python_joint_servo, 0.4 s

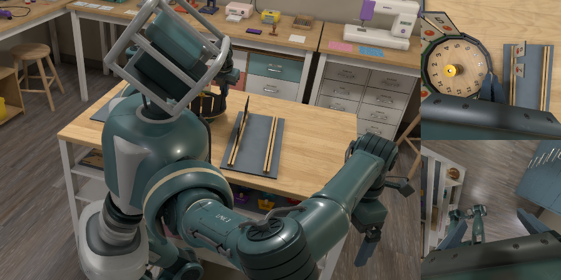R joints -6 120 25 116 -56 91 -145, 343 -337 254, 0 0 -100, 0 -100 0, 110. L joints 85 92 -76 107 -104 91 62, 392 529 139, 19 24 -95, 74 -67 -2, 3. Torso joints 313. Base. Camera -115 -772 835, 28 78 -55, 95 -29 7
right.servo_j([-0.112, 2.094, 0.429, 2.026, -0.978, 1.582, -2.538])
right.gripper.move(0.110)
left.servo_j([1.486, 1.599, -1.332, 1.869, -1.812, 1.592, 1.086])
left.gripper.move(0.003)
torso.move(0.313)
base.move(0.000, 0.000, 0.000)

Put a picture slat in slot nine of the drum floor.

left.servo_j([1.471, 1.604, -1.342, 1.874, -1.817, 1.568, 1.092])
left.gripper.move(0.000)
